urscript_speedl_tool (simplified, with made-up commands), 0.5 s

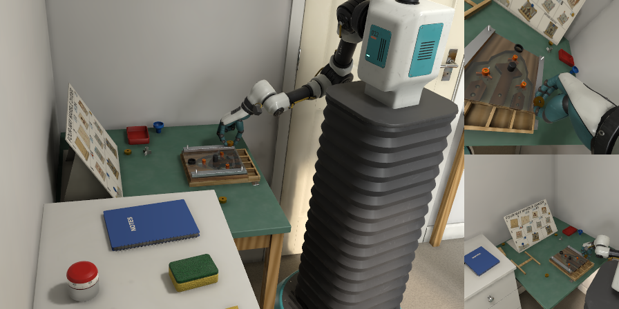R 48 915 1729, 1 100 -1, -100 1 3, 19, tips 15 30 124, 24 63 125, 6 64 125, -10 41 57, -21 41 52. Base. Camera 978, 3 49 87, 100 -6 0

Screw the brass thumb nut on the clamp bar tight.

speedl(in_tool([0.001, 0.001, 0.000, 0.00, 0.01, 2.20]), a=5)
rq_move(247)
set_thumb([0.001, 0.013, -0.004])
set_index([-0.002, -0.006, -0.002])
set_middle([0.000, -0.004, -0.002])
set_ring([0.000, 0.002, -0.002])
set_little([0.000, 0.000, 0.000])
set_base([0.000, 0.000, 0.000])
